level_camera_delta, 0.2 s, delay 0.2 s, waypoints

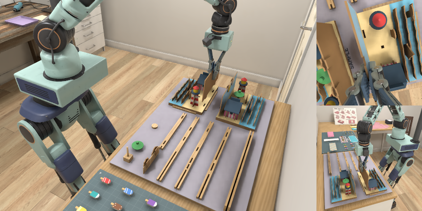R 229 515 902, 0 100 0, -89 0 46, 2. Base. Camera 662, 0 60 80, 100 -1 0

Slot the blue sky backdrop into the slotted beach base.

R501523501500500500498 B500500500
